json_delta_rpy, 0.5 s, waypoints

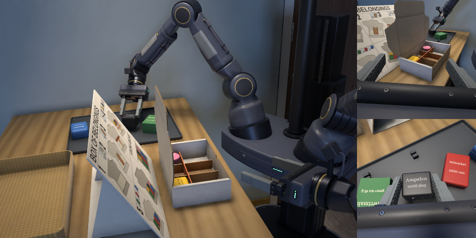R 387 -477 72, 62 45 -64, 58 -81 -1, 54. L 509 220 173, 3 -100 -7, -99 -2 -13, 110. Base. Camera 1075 589 586, -61 -69 -40, -74 67 -4

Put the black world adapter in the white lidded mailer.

{"right": {"position": {"x": 5.2, "y": 95.0, "z": 55.5}, "rotation": {"roll": 6.1, "pitch": 1.9, "yaw": -1.7}, "grip": 0.40}, "left": {"position": {"x": 0.1, "y": 0.3, "z": -0.1}, "rotation": {"roll": 0.0, "pitch": -0.1, "yaw": 0.0}}, "base": {"forward": 0.1, "left": -0.1, "turn_left": 0.0}}
